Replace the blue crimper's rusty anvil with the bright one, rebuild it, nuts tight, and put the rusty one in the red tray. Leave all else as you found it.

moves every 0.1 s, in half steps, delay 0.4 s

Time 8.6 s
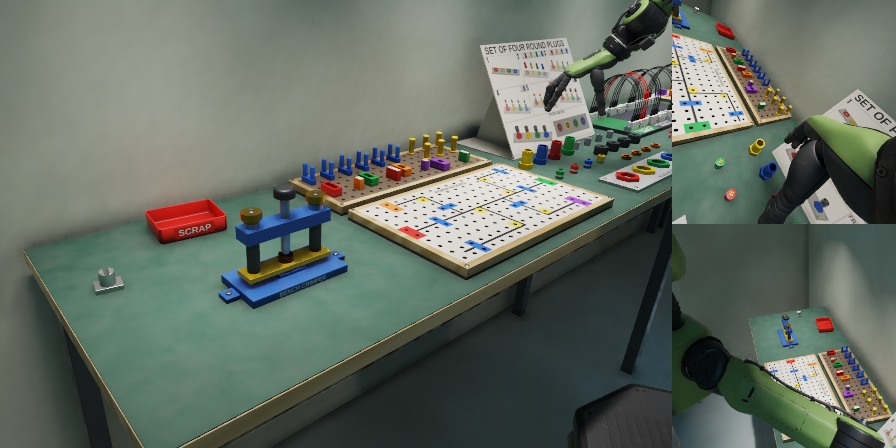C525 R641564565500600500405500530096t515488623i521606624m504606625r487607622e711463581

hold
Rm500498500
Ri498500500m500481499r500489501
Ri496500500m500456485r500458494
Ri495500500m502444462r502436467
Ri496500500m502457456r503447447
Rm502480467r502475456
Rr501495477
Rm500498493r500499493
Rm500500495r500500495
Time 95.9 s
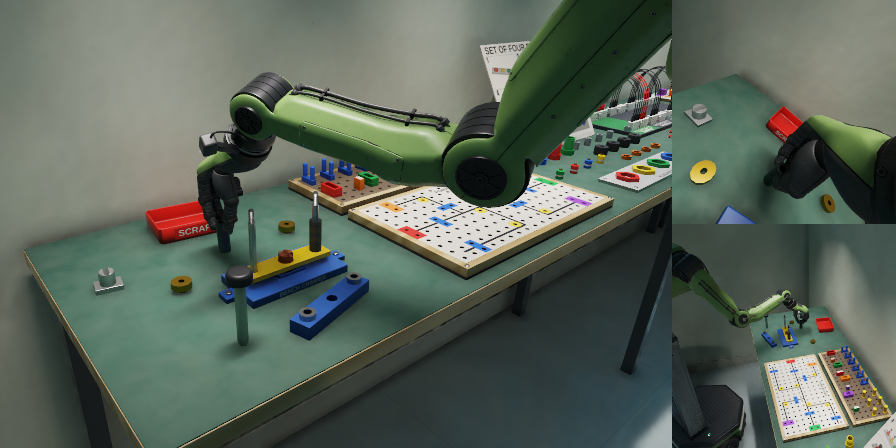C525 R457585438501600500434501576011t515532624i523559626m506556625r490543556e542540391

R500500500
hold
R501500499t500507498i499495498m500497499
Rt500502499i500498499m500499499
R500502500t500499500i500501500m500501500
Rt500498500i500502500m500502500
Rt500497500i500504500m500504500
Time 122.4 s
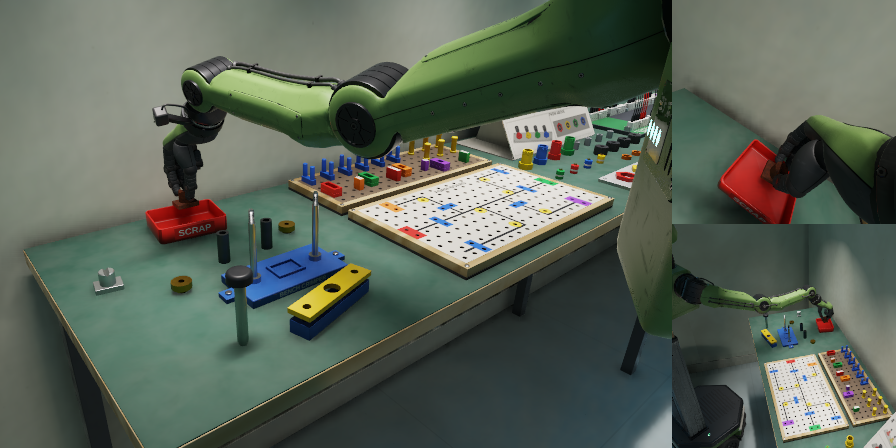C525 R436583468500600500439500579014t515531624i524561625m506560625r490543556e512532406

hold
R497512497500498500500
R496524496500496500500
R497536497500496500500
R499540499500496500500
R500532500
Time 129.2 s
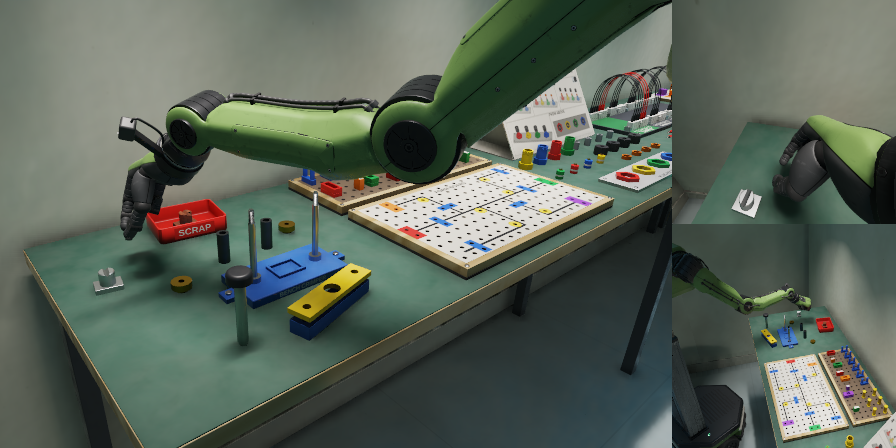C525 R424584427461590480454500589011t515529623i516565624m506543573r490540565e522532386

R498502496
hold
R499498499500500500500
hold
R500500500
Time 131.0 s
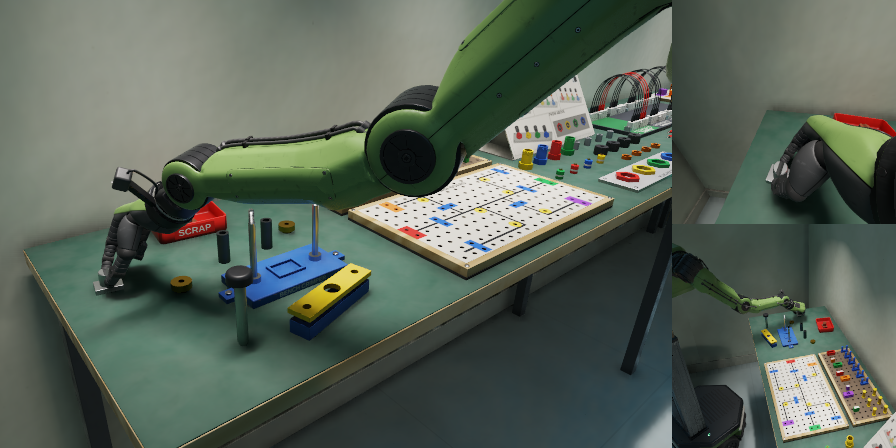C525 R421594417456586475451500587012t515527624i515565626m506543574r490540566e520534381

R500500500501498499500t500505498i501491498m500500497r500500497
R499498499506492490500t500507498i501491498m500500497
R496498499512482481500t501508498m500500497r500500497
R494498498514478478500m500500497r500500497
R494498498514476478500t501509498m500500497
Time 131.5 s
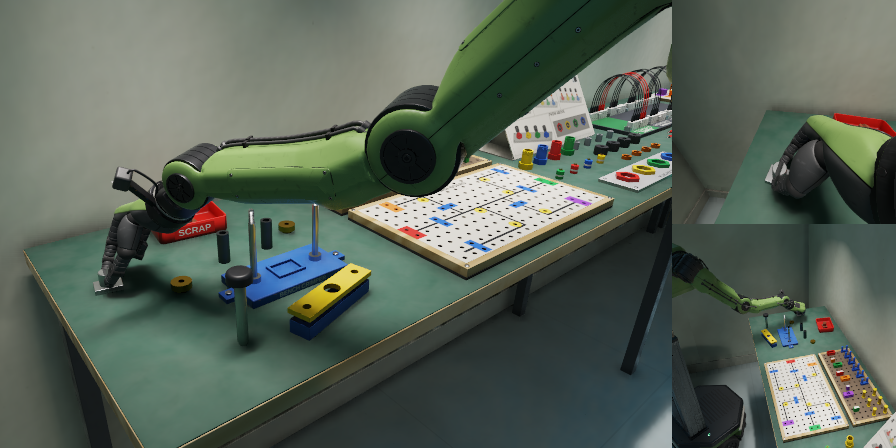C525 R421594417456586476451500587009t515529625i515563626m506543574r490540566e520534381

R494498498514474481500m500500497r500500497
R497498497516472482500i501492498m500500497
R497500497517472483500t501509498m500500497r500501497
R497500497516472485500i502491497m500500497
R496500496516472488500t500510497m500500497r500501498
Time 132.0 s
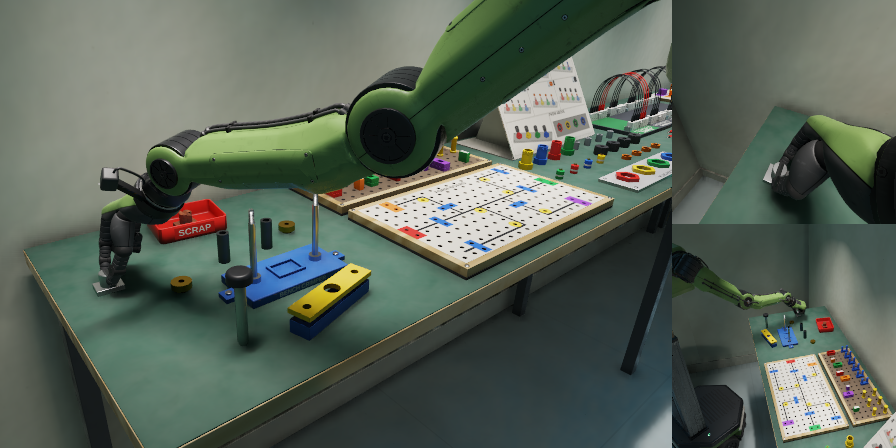C525 R420594417473594479438500578008t515529624i515561626m506544569r490540561e515528382

R496500496516472488500i502490497m500501498r500501498
R497500497516472488500m500501498
R500498497516472490500r500501499
R501488499511484494500t501510497i501489497
R503476503
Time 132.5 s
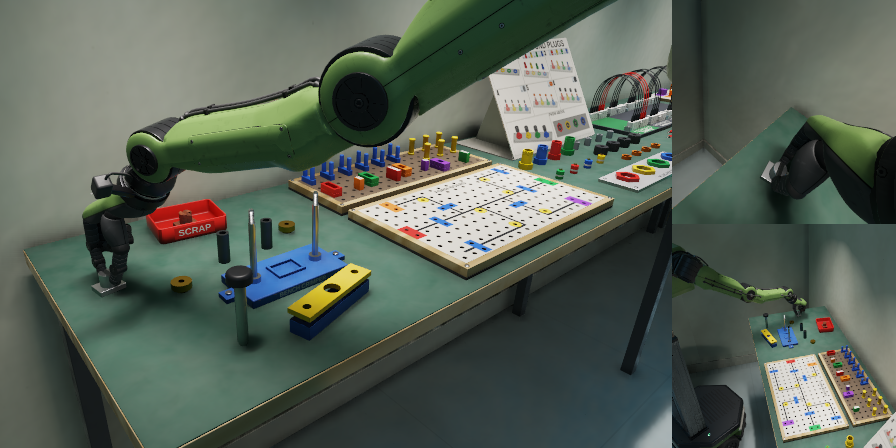C525 R420594417492599490420500559008t516529625i516561625m506544565r490541557e508522383

R512472516501506501500t501511497
R526476528500512503500
R541480544499518501500t501513497i502487496
R553480558500524503500t501514496i502486495
R568478565499528504500i502485495
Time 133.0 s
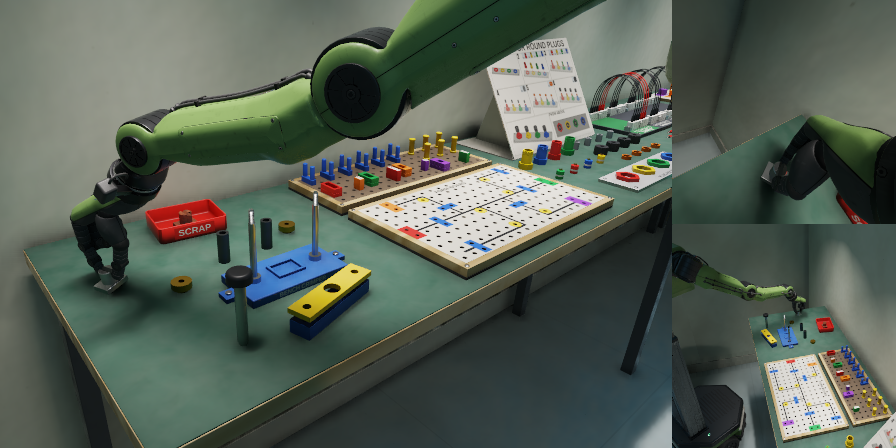C525 R420592417500600500410500544008t515529624i516561626m506545563r490543556e508521382

R576474562499530504500
R583470552500528503500t502514496
R585470540500526503500
R586478523502524504500
R588488509502520504500
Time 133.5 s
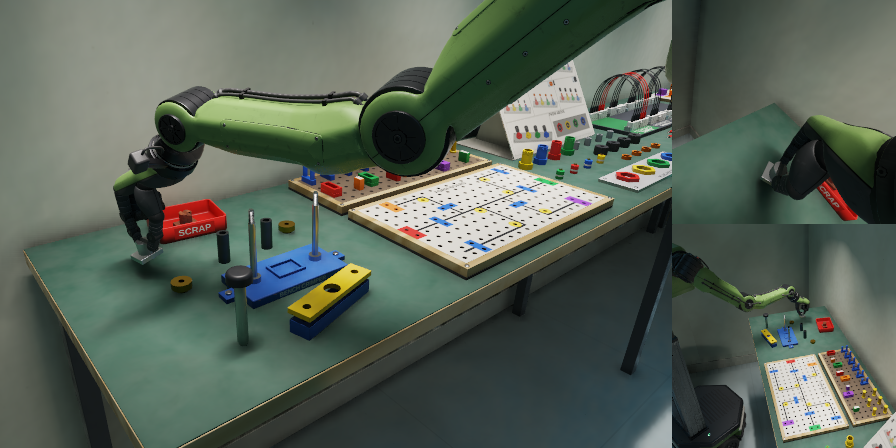C525 R433586430498600500420498560008t515530624i515561626m506545563r490543556e521531387

R589498493500516503500
R586504478500512503500
R584514462500504503500
R582524455500498503500
R570526457500496503500
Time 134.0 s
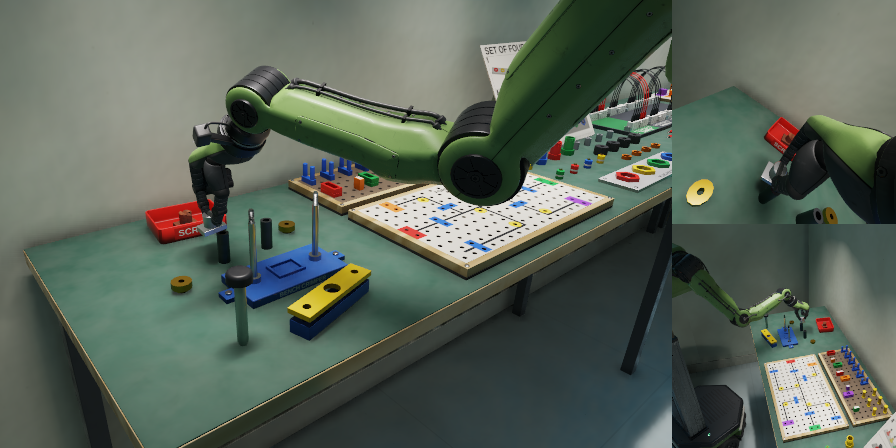C525 R456580439494600501436495577008t516530624i515561626m506545563r490543556e543541392

R553522467500496503500
R533522478500496500500
R516522488500496500500
R504512493
R501504496
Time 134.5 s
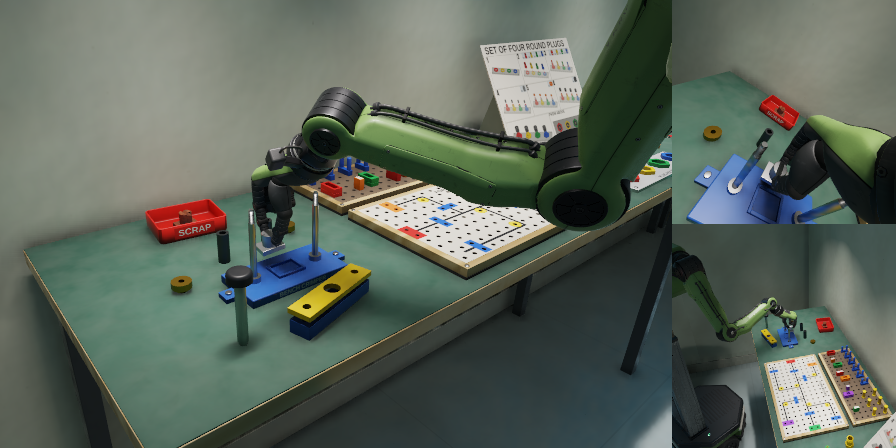C525 R478584430491600503439492579008t516530624i515561626m506545563r490543556e569546390

hold
hold
hold
hold
hold
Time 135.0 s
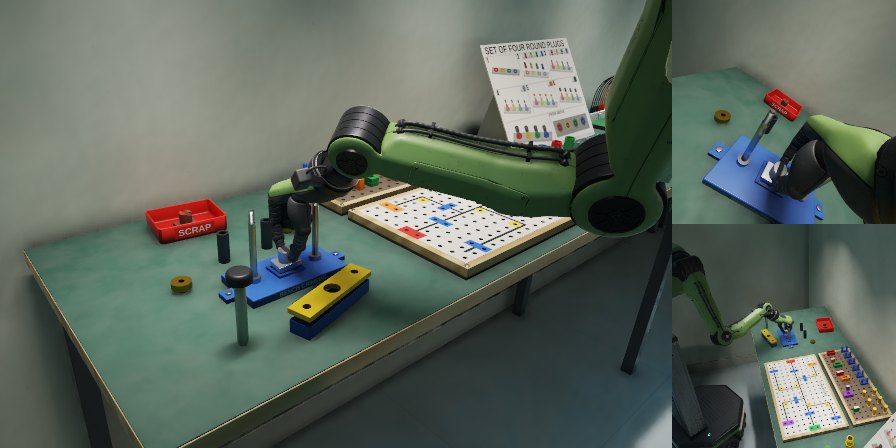C525 R483588427490599502437492578008t516530624i515561626m506545563r490543556e575547388

R497500503504494498500
R496500504508488497500
R497504503505490497500
R500506500
R500504494500498500500
R499502492500498500500
R498506496498500496500
R497510500496502489500
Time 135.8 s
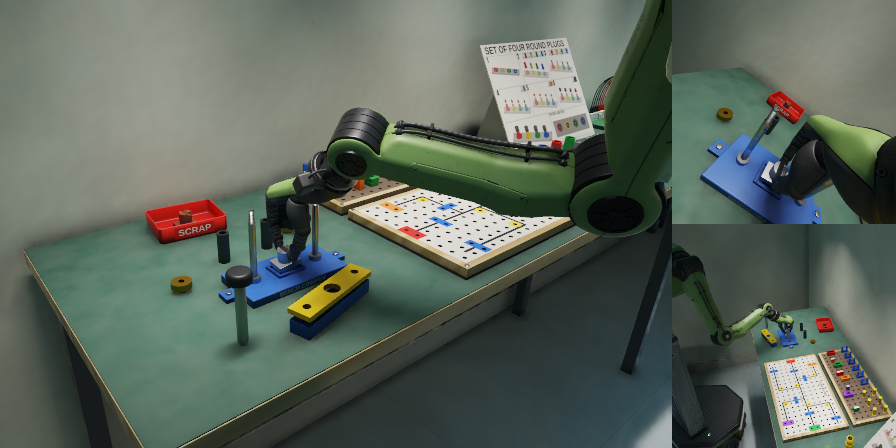C525 R482589428492600505433490574008t516530624i515561626m506545563r490543556e575547388

R497510503496504486500
R498510506496504489500
R499508504498502493500
hold
hold
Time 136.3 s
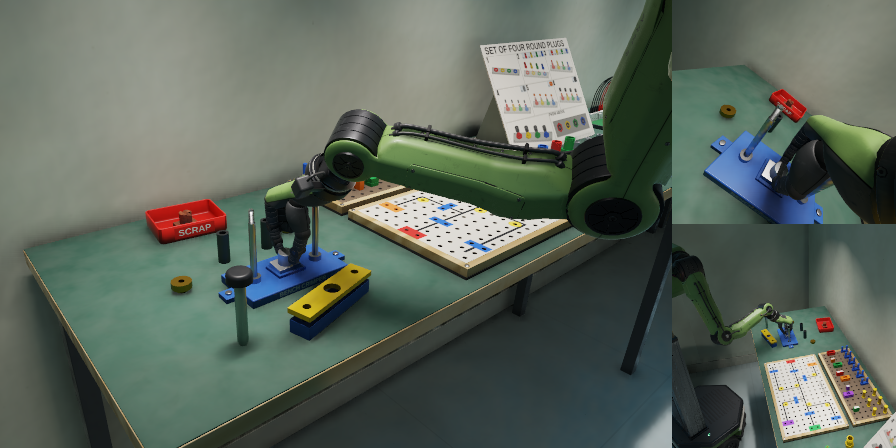C525 R483590427495600505432493573008t515530624i515561626m506545563r490543556e573547387

hold
hold
R501496499501500501500
R503488497502498504500
R501486499503498503500
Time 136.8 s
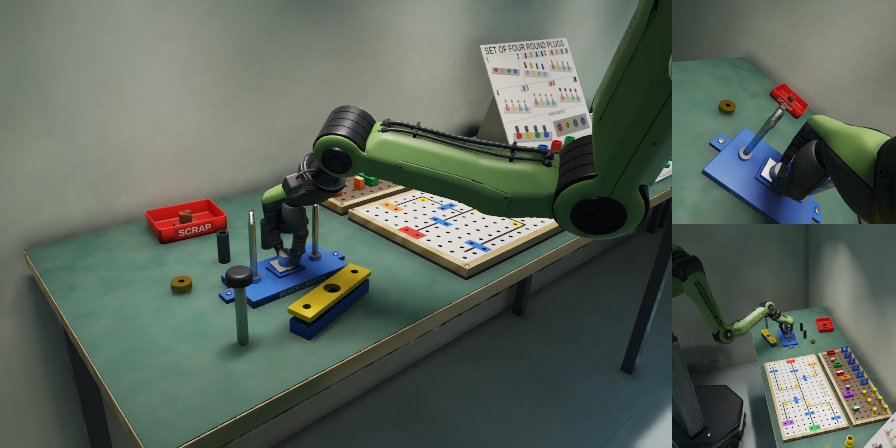C525 R483591428500600503433497574009t515528624i516559625m506545563r490543556e570547387

R501488499
hold
hold
hold
hold
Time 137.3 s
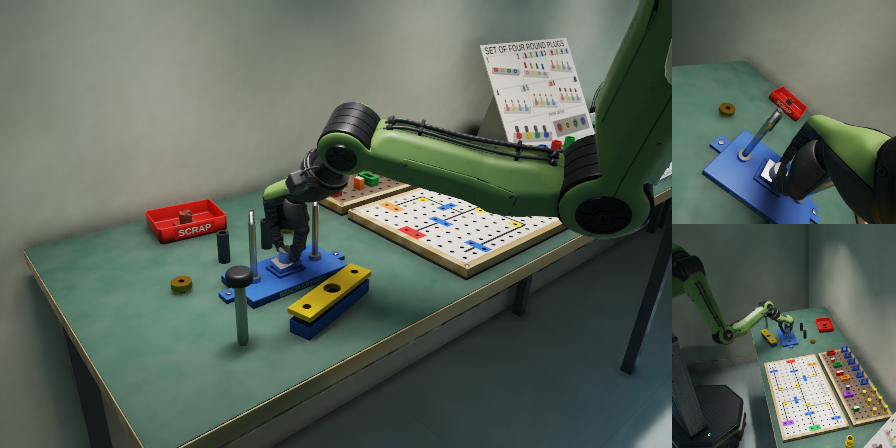C525 R483589427498600505432495573009t516529624i516560625m506545563r490543556e572547388

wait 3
R497500503500502494500
R496500504496502489500
R496502502497502492500
R499506499
R500506494500498500500
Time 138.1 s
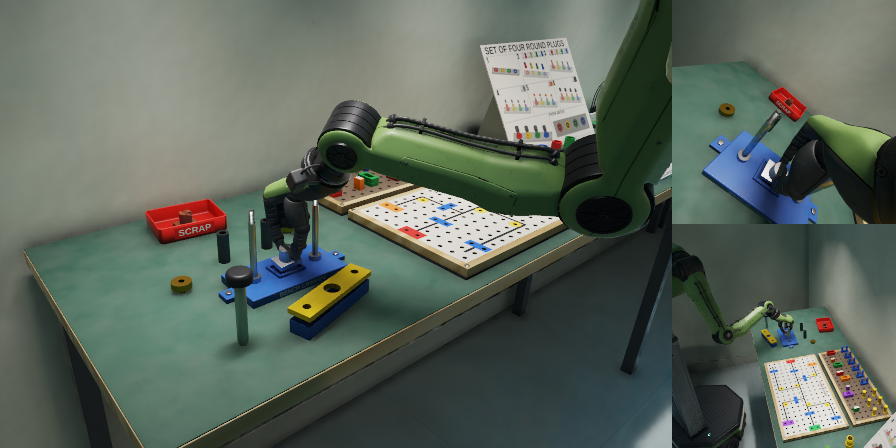C525 R483588427499600505432496574009t516529624i516560625m506545563r490543556e572547388

R499502492500496500500
R500502494498498496500
R497506500497502492500
R497508503495504488500
R499506504496504489500
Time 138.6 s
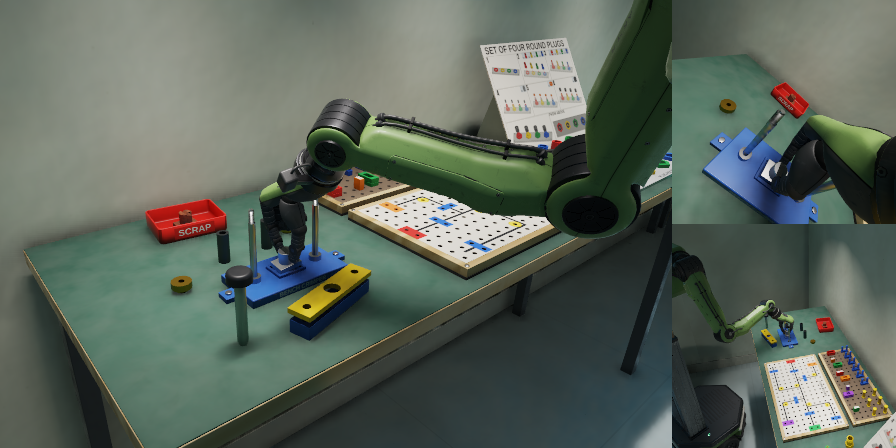C525 R483590427504600503433500574009t516529624i516560625m506545563r490543556e569547388

R500502503498502493500
hold
hold
hold
hold
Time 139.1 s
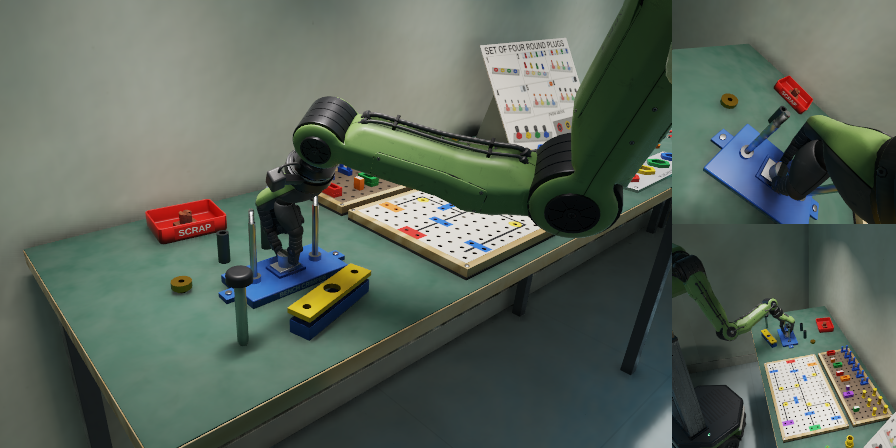C525 R482591428512599500434508575008t515529624i515560626m506545563r490543556e564547388

Rt501513497i502489497
Rt500502501i501502501m500497511
Rt500485503i502522503m498506540r500499503
Rt499468501i505537500m499539559r500498506
Rt500462498i506534499m498562550r500498508
Rt500472496i506521497m500550524r500499508
R500500500t500485497i504513497m502526504
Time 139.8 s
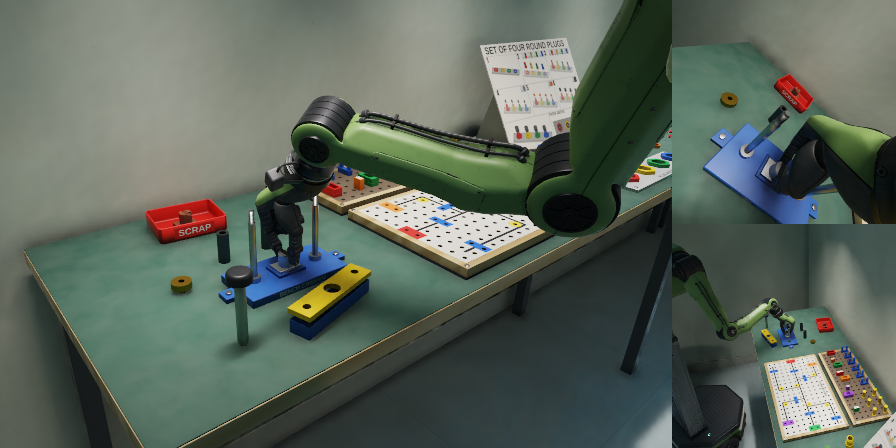C525 R482591428512599500434508575009t515529625i516562626m507542568r490543556e564547388

Rm502512499
hold
hold
R500488500500502500500t500503501i500493501m500494500
R501476499500504500500t500512501i500486501m500487500
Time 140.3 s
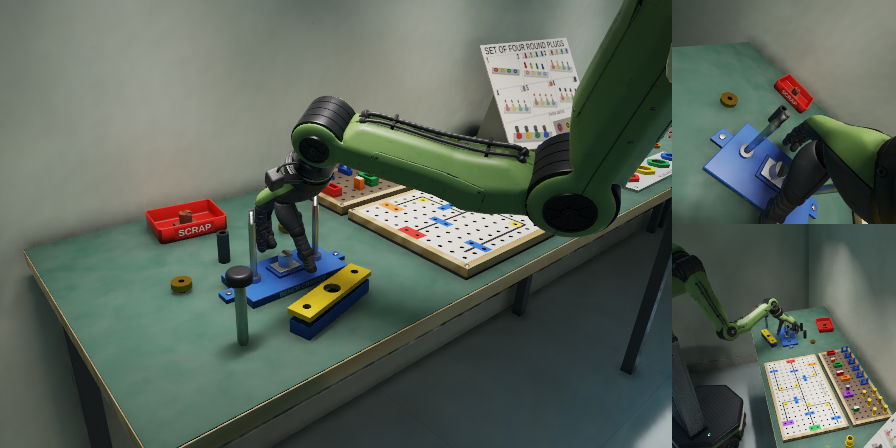C525 R482591428512599500434508575096t515489623i523603625m505599625r490540566e564547388

R507470493t500515501i500486500m500487500
R515474484500502503500t500513500i500489500m500487500
R526484470502496504500t500510500i500488500m500488500
R537492458502490504500t500512500i500494500m500488500
R548500446503486505500t500507500i500495500m500495500
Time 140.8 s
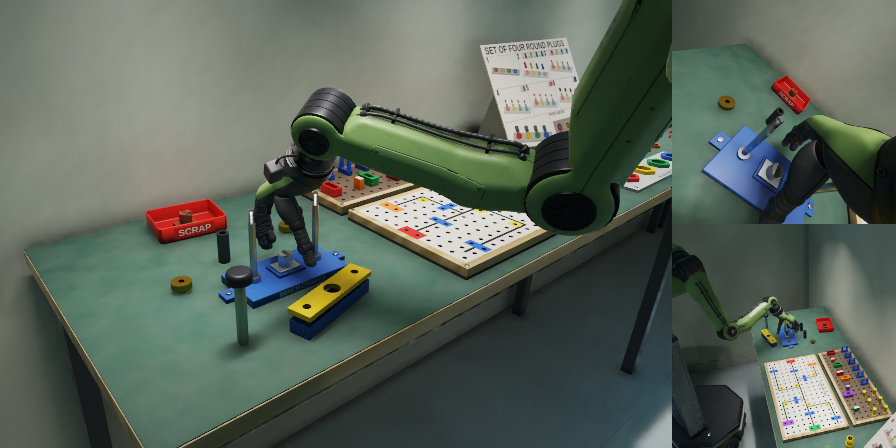C525 R483588427512599500435508576086t515495625i523595626m506596625r490540566e564547388

R554504439503482505500t500504500i500496500m500496500
R550506443503482505500t500499500i500499500m500499500
R542508452502484504500t501512499i500494500m500493499r500500498
R529510464500488503500t500502500i500498500m500499500r500499500
R516510476500492503500t501511499i500493500m500495500r500500499
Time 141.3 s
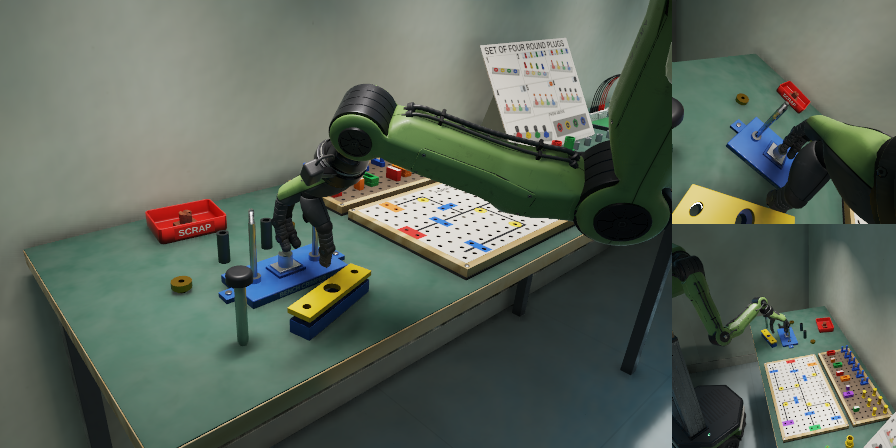C525 R492585417508600503430504571056t515512624i523583625m506581625r490540566e576548385

R506506487t500496500i500501500m500503501r500500501
R502504494500498500500
hold
R500500500m500501500
hold
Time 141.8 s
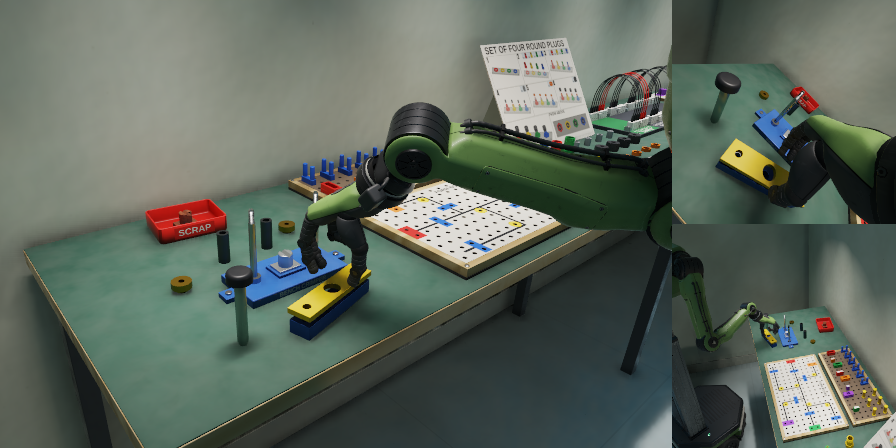C525 R501587407504600505421500562043t515519624i523577625m506577625r490540566e591547380

hold
R495510493500496500500t500505500i500495500m500495500
R491522486500492500500
R492524491500494500500t500505500i500495500m500495500
R497520497500496500500t500504500i500495500m500495500
R500512500t500504500i500495500m500495500
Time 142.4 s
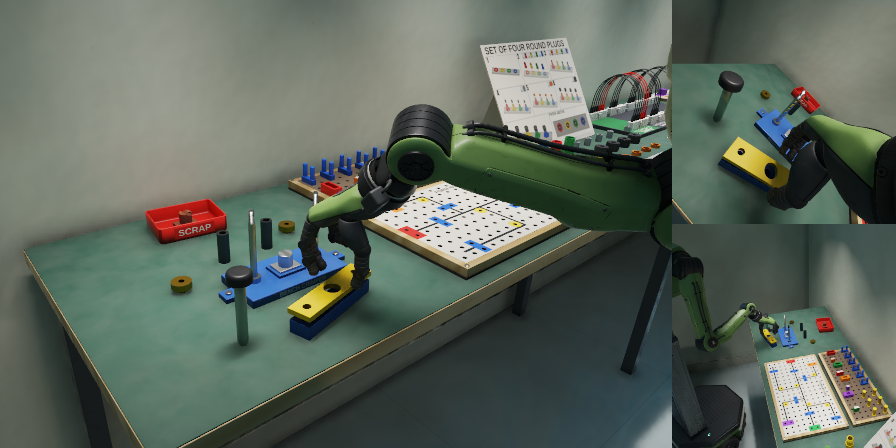C525 R501587407504600505421500561050t515514624i523579625m506579625r490540566e592547379

Ri500495500m500495500
Rt500504500i500495500m500495500
Rt499500500i501500500m500500499
Rt500504499i500499499m500498499r500500499
Rt501508499i499497499m500497499r500500497
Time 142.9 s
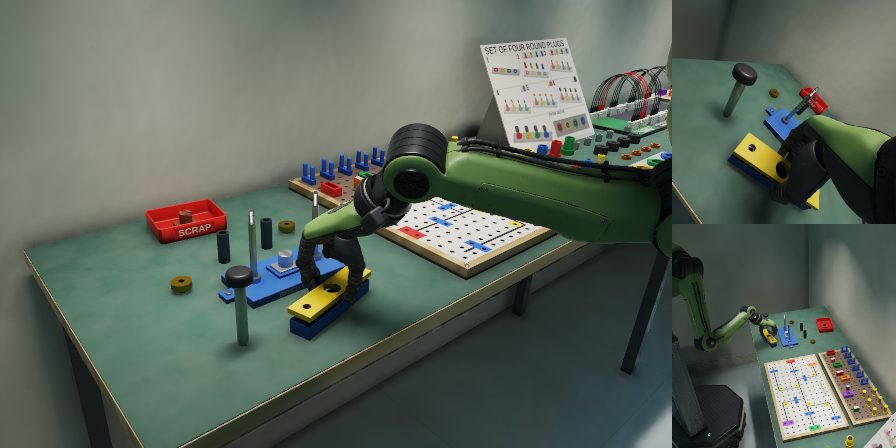C525 R500592406503600505418500558035t515521624i523571625m506571625r490540566e591548376

Rt501511498i499494499m500494499
R500498500r500500497
R500488500500502500500t501511498i500494499m500493498r500500497
R499474501500504500500
R489456509501508501500r500500497
R480442520501512501500m499494498r500500497
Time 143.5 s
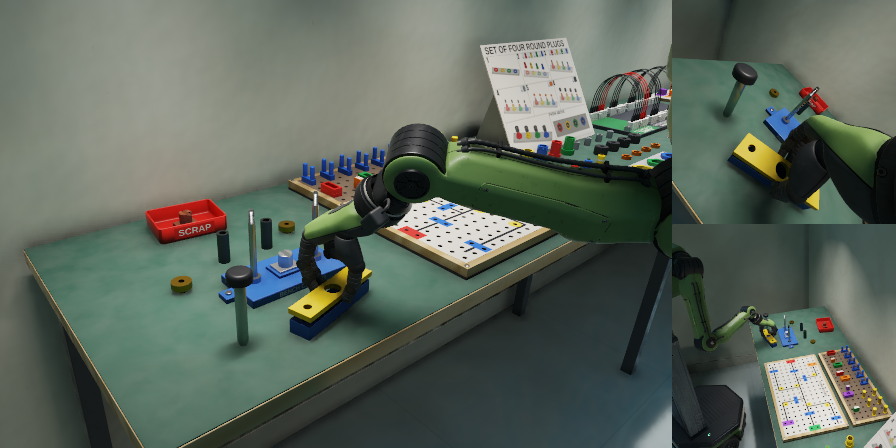C525 R500592405503600505418500558032t515523624i523570625m506570625r490540564e591548376

R472432531500518500500
R466426542501522499500r500501497
R464428543501520499500
R467434540503518500500
R471450536503514500500i499494499r500501499
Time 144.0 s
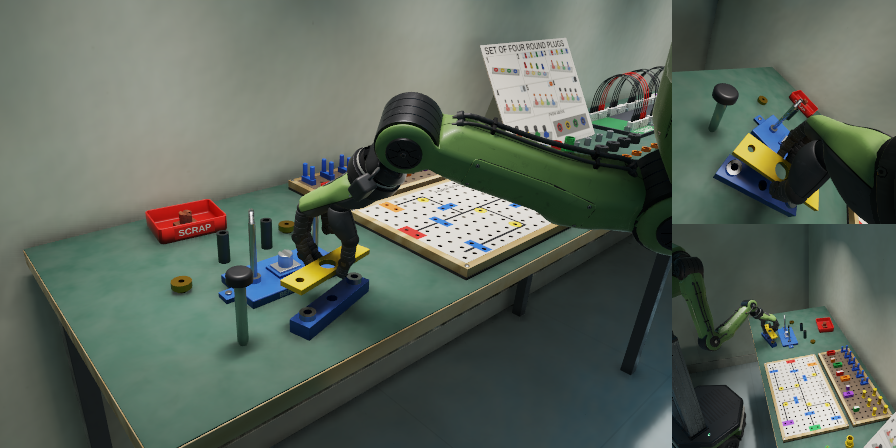C525 R497582409503600505423500564032t516522624i524569625m506569625r490540559e588548380

R472466534501510499500
R471480536501508499500
R471492536501506501500
R479500527
R487504518
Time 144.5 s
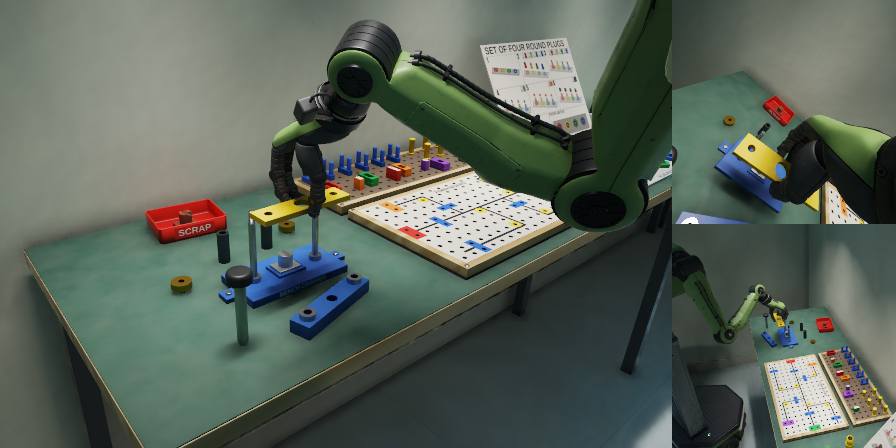C525 R488566419505600505435499576032t516522624i524569625m506569625r490542556e572546390

R495502509
hold
hold
hold
hold
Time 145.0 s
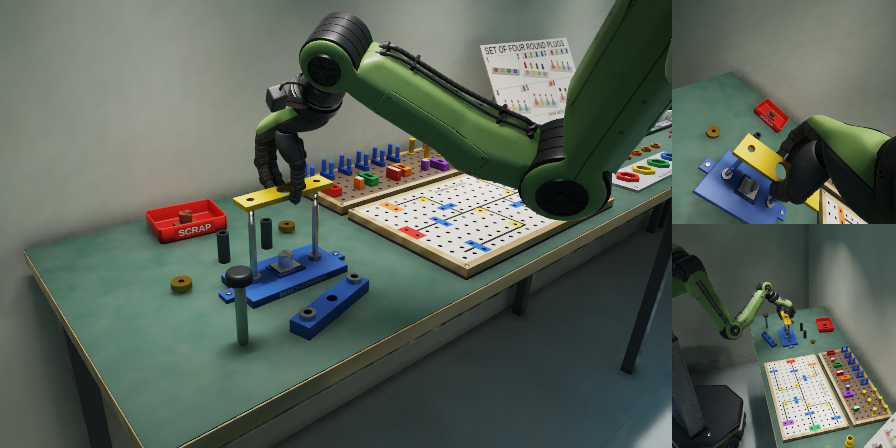C525 R482565427505600506437499578032t516522624i524569626m506569625r490542556e564545393

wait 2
R499502501500498497500
R497508503500496494500
R497510500
R499510499
R501512499
R501514499499500501500
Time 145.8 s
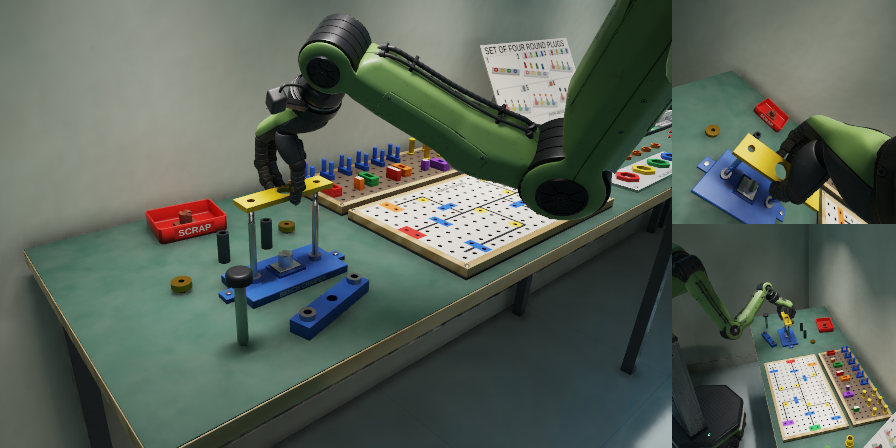C525 R482566427506600506437499577032t516522624i524569626m506569625r490542556e563544393

R500516500
R499514499
R499512499
R499512499
R501512499499500501500
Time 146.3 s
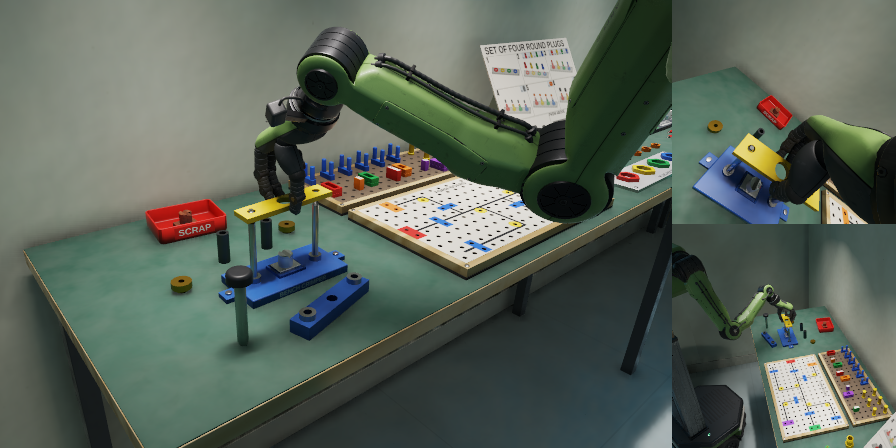C525 R482570427507600505436500577032t516522624i524569626m506569625r490542556e564545392

R501514499
R500516500
R499516499
R499516499499500499500
R500516500
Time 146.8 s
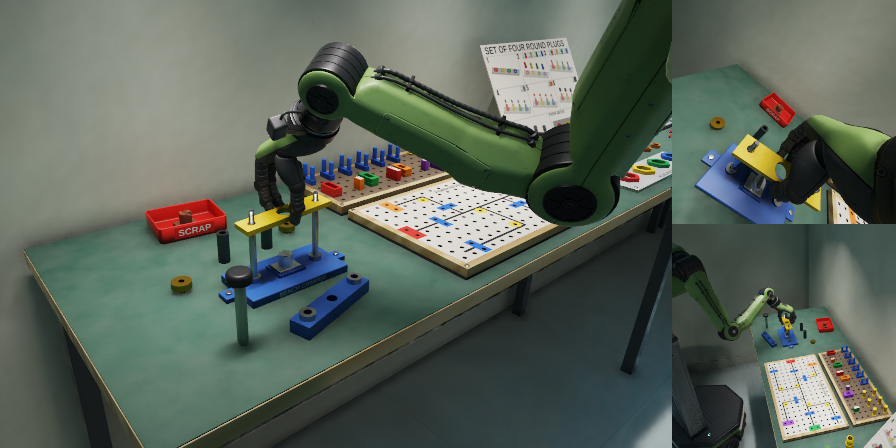C525 R482574427506600504436500577032t516522624i524569626m506569625r490542556e565545391

R500514500499500501500
R501516499t500512498m500496499r500501499
R500516497
R499516499
R500514500499500501500
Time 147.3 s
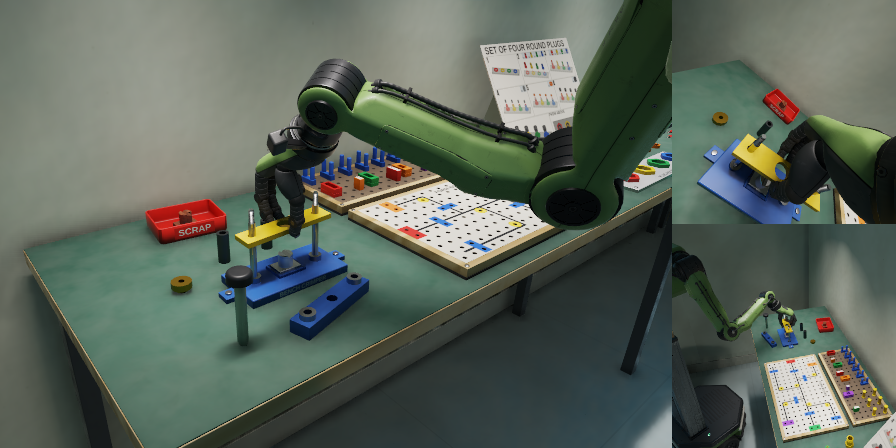C525 R482579427506600503436502576032t516522624i524569626m506569625r490542556e565546390

R500514500
R500516500
R499516499499500499500
R499516499
R499512499
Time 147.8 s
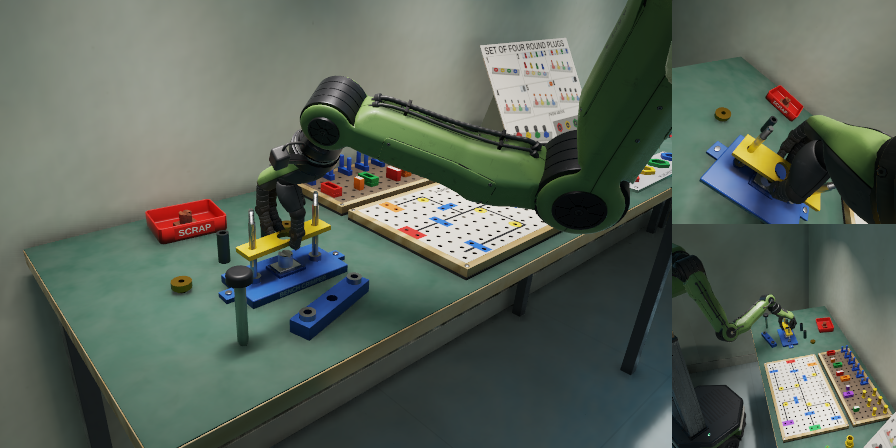C525 R482584427505600502436502576032t515522625i524569626m506569626r490543555e567547389

R503508500
R501504501
R499500501500500500500
R496500499
R496500499499500501500
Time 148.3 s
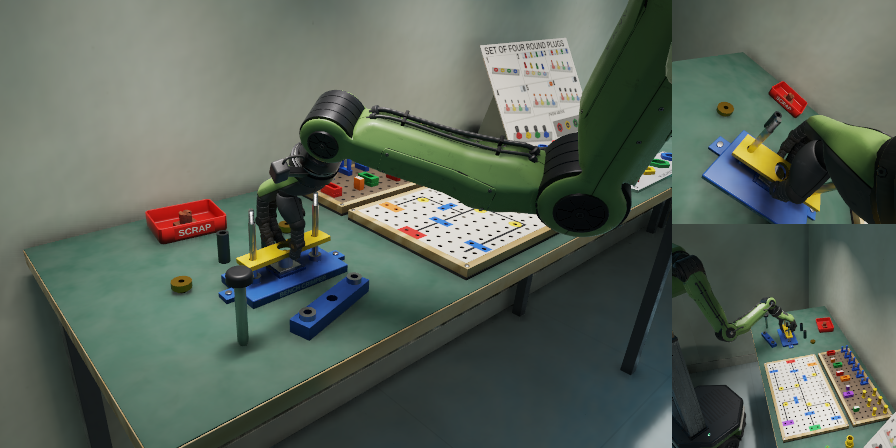C525 R482588427506600501435503576032t515522625i524569626m506569626r490543555e567547388

R497500497
R501500496
R503500497
R501500499
R500502500
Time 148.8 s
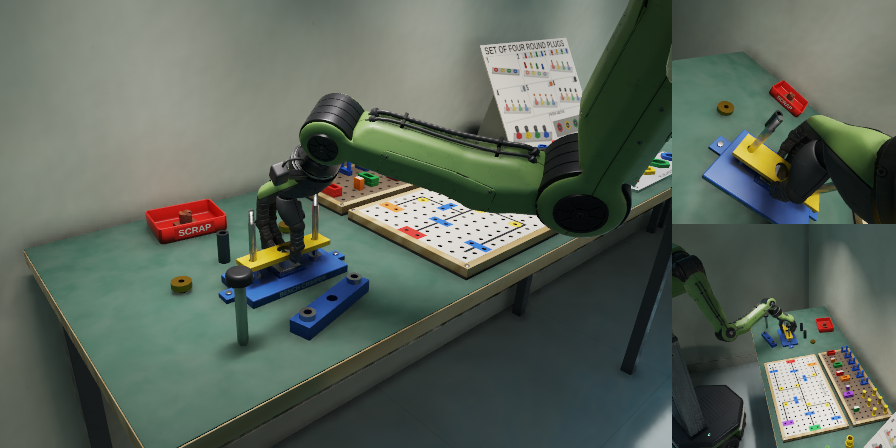C525 R482589427505600501436503577032t515522625i524569626m506569626r490543555e566547388

R500508500
R500514500
R500516500
R499514499
R499508499500500500500
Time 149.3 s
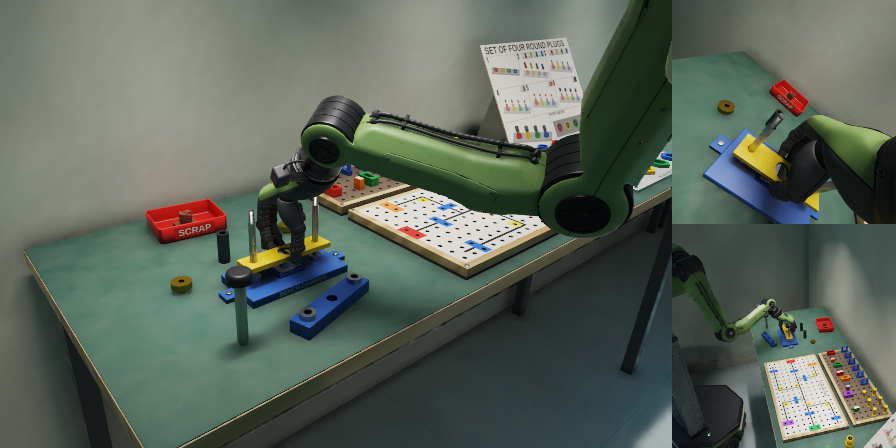C525 R482589427505600500436503576032t515522625i524569626m506569626r490543555e567547388

R499502499500500500500
hold
hold
R500502500t500506499i499497499m500498499
Rt500501500i500500501m500499500
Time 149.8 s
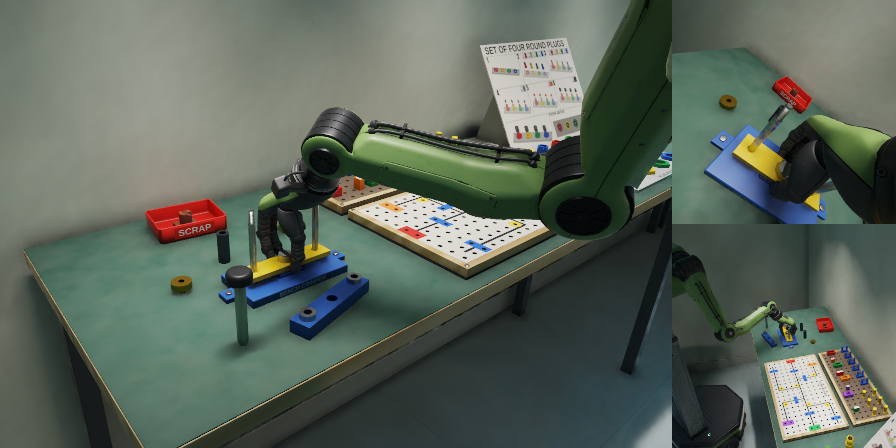C525 R482593427505600500435503576032t515522625i524569626m506569626r490543555e567547387

Rt500498500i500502500m500502500
Rt500497500i500503500m500503500
Rt500496500i500504499m500504500
R500498500t500496500i500506500m500506500r500499503
R499484499500502500500t500498500r500499505
R497470500500504500500r500499506
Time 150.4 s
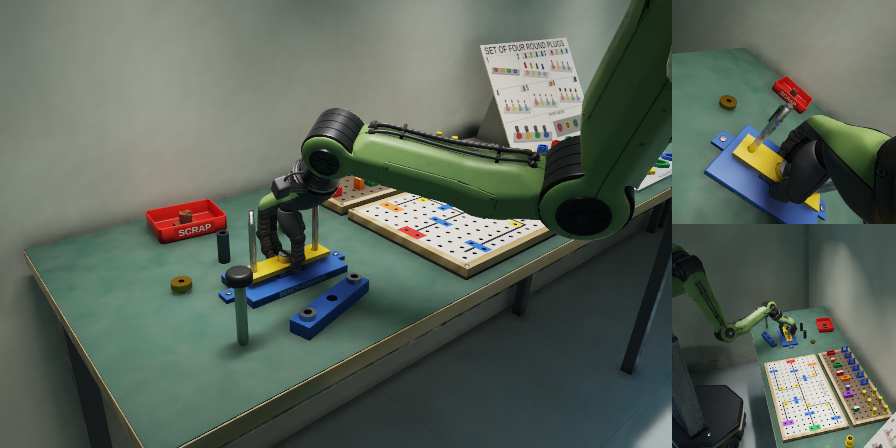C525 R482593427505600500435503576034t515521625i524570626m506570626r490543555e567547387

R489464506500506500500t500501500r500499505
R475466513r500499505
R455474524500502503500r500499504
R437484532499502504500r500499503
R425488540500500506500
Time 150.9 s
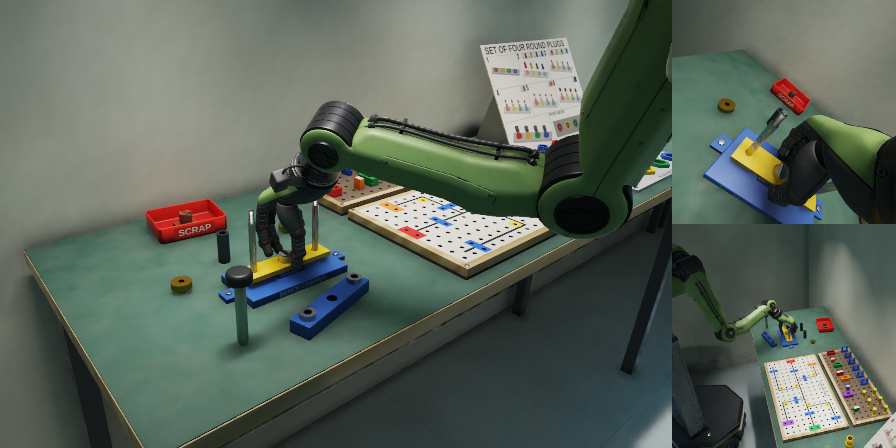C525 R482590427505600500436503577044t515517625i524576626m506576626r490542560e566547388

R425492543502496504500
R441496533502496504500
R460496524
R482498511
R495498503
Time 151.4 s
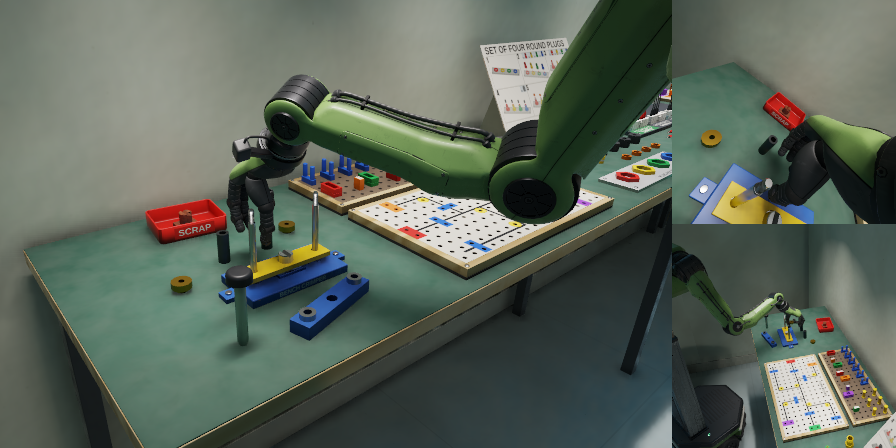C525 R468584435502600499438502579044t515518625i524576626m506576626r490540565e552544391

hold
hold
hold
R496512496500496500500t500505500i500495500m500495500
R491524492500494500500t500506500i500494500
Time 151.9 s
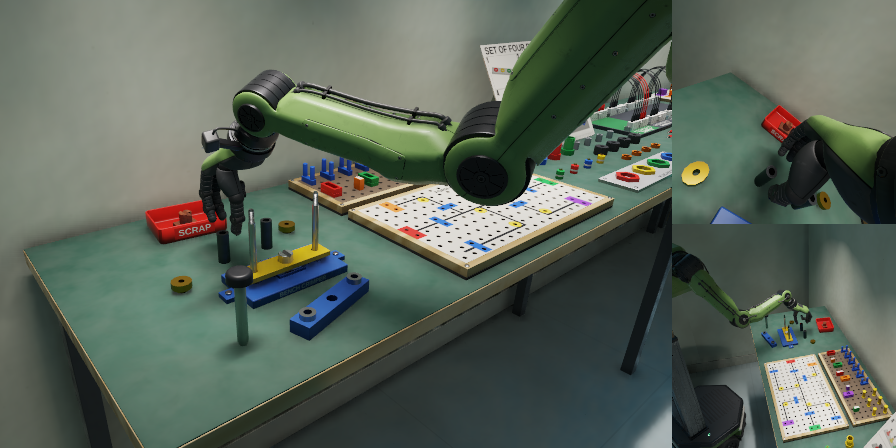C525 R458583440500600500437500577044t515518625i524576626m506577626r490540566e542540392

R493528493500494500500t500506500i500494500m500495500
R497522497t500506500i500493500m500494500
R500514497t500505500i500493500m500495500
Rt500505500i500493500m500494500
Rt500506500i500493500m500494500
Rt500506500i500493500m500494500
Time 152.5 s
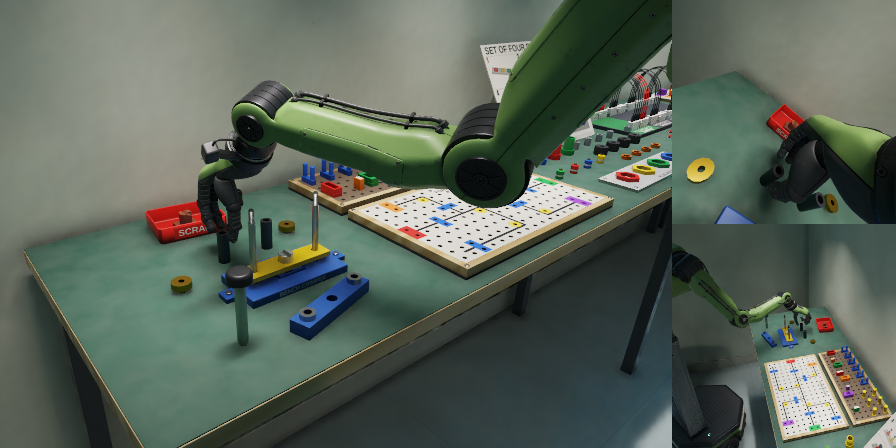C525 R457587439500600500434500575034t515523625i524571626m506572626r490540566e542541391

Rt500506500i500493500m500494500
Rt500506499i500493499m500494499
Rt500501499i500498499m500494500
Rm500495500
Rt501505499i499496499m500500499
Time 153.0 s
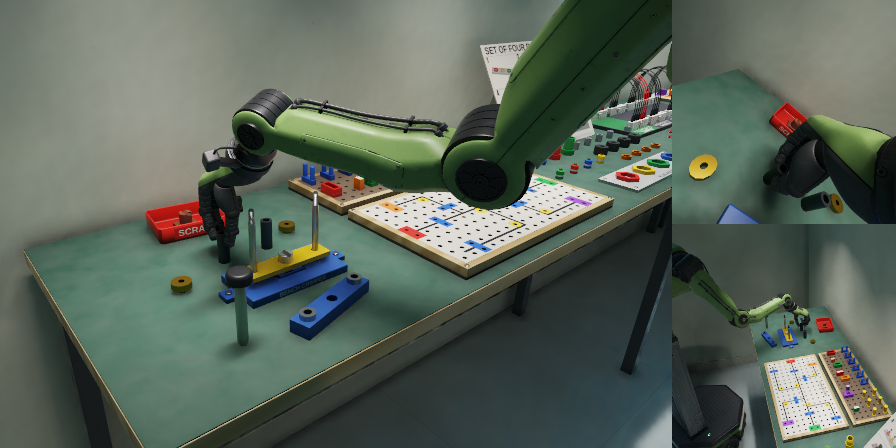C525 R457589439500600500434500575017t515530625i524561626m506563626r490540566e542541391

R500498500t501510498i499494499m500500499
R500484500t501515496i499492498m500498498r500500497
R503468497500502500500t501515496i498491497m500495498
R510446485i498490497r500500497
R520430472500504500500r500500497
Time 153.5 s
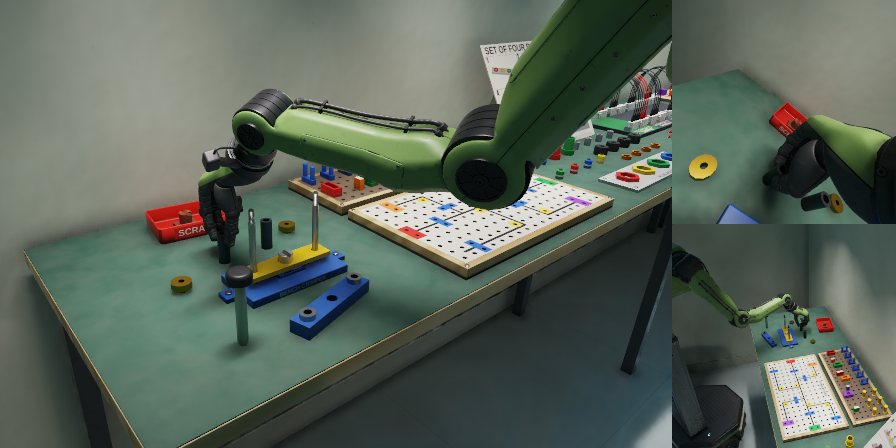C525 R457589439500600500434500575013t515530625i524559626m506557626r490540566e542541391

R527416460
R533410454500502500500
R534414453r500500497
R531424453
R530444454499498499500
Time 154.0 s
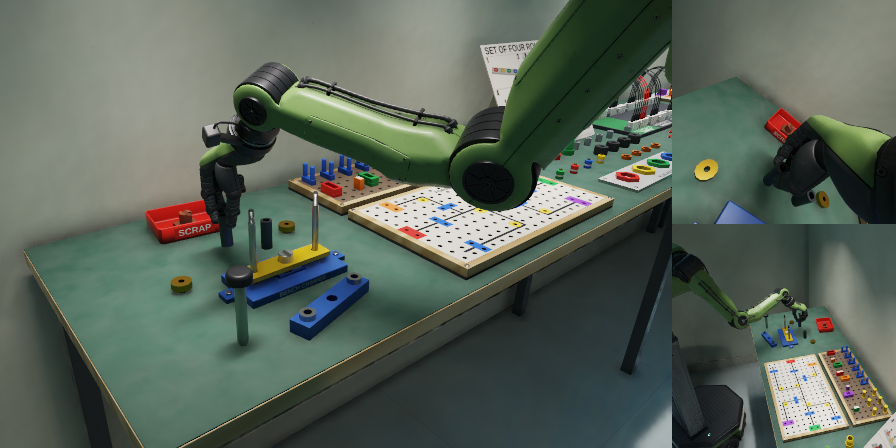C525 R460578436500600500435500576010t514533625i525558627m506557625r490540562e544542391

R529466459499496499500t503513496r500501498
R522488469499496499500
R514502478500496500500
R505504488500496500500r500501499
hold
